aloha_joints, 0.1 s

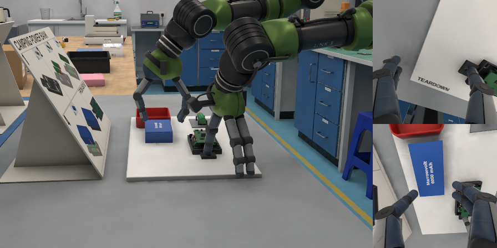R joints -36 17 68 -24 -51 -142, 538 74 891, 1 -1 -100, -99 -14 0, 68, tips 0 -43 146, 12 42 147, -12 42 147. L joints 18 -11 94 38 -78 93, 396 259 851, -1 3 -100, 47 -88 -3, 126, tips 0 75 146, 12 -74 147, -12 -74 147. Torso joints 789. Base. Camera 431 1154 1149, 5 -97 -25, -100 -5 1
[0.317, -0.193, 1.640, 0.672, -1.362, 1.621, 1.00, 0.000, 0.075, 0.146, 0.012, -0.074, 0.147, -0.012, -0.074, 0.147, -0.636, 0.292, 1.188, -0.414, -0.885, -2.483, 0.54, 0.000, -0.043, 0.146, 0.012, 0.042, 0.147, -0.012, 0.042, 0.147, 0.789, 0.000, 0.000, 0.000]

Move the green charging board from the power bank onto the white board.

[0.276, -0.184, 1.615, 0.610, -1.333, 1.666, 0.93, 0.000, 0.071, 0.147, 0.012, -0.074, 0.147, -0.012, -0.074, 0.147, -0.739, 0.225, 1.320, -0.453, -0.992, -2.404, 0.36, 0.000, -0.031, 0.146, 0.012, 0.030, 0.147, -0.012, 0.030, 0.147, 0.788, 0.000, 0.000, 0.001]
